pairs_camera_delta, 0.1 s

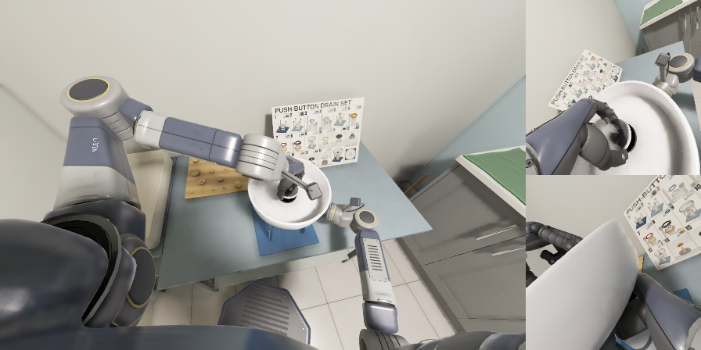R 79 98 586, -97 25 -2, -21 -77 61, 15, tips 15 27 124, 15 68 125, 7 46 63, -10 43 56, -22 42 51. L 73 38 510, -1 62 79, -63 61 -48, 52, tips 16 -13 125, 24 -79 125, 7 -81 125, -10 -40 60, -21 -39 54. Base. Head 13 52. Camera 659, 0 -62 -79

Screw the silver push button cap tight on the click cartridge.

R: position x=+0 y=+0 z=+0 rotation rx=+0.0 ry=+0.1 rz=-0.1 grip=-14 thumb thumb_x=+1 thumb_y=+15 thumb_z=-4 index index_x=+3 index_y=-16 index_z=-5 middle middle_x=+0 middle_y=-1 middle_z=+1 ring ring_x=+0 ring_y=+0 ring_z=+0 little little_x=+0 little_y=+0 little_z=+0 | L: position x=-1 y=+1 z=+0 rotation rx=-0.5 ry=+12.7 rz=+16.1 grip=-15 thumb thumb_x=-2 thumb_y=-3 thumb_z=+0 index index_x=-1 index_y=+3 index_z=+0 middle middle_x=-1 middle_y=+4 middle_z=-1 ring ring_x=+0 ring_y=-1 ring_z=-1 little little_x=+0 little_y=-1 little_z=+0 | base forward=+0 left=+0 turn_left=+0.0
